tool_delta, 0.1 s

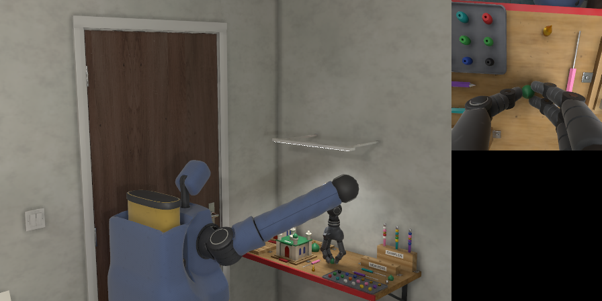R 535 1008 2760, 0 100 0, -67 0 74, 13, tips 0 -19 176, 15 17 177, -15 15 177. Base. Camera 1049, 0 16 99, 100 1 0

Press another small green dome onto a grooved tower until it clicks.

R500502497500500500487t500523489i500483493m500486494 B500500500
